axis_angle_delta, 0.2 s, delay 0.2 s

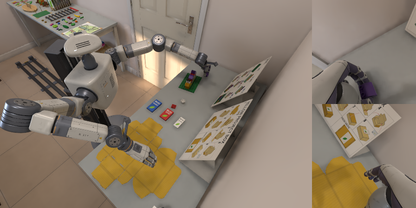R 463 -376 130, 0 0 -100, 100 0 0, 96, tips 15 -12 123, 21 106 124, 4 106 125, -13 107 122, -28 104 102. L 748 428 38, 12 -4 -99, -33 -95 0, 26, tips 15 -25 124, 24 -67 125, 6 -67 125, -10 -40 64, -21 -39 58. Base. Camera 614 -660 930, -16 61 -78, 97 24 -2

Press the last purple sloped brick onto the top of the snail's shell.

right position: 0.0 0.0 0.0; rotation: 0.41 -0.91 -0.09 0.1
left position: -3.0 -2.4 7.3; rotation: 0.00 0.00 -1.00 22.9; gripper: 1.1; thumb: 0.3 -3.2 -1.2; index: -0.2 1.7 -0.5; middle: 0.0 1.5 -0.6; ring: 0.0 0.0 -0.5; little: 0.1 0.0 -0.3
base: 0.0 0.0 0.0
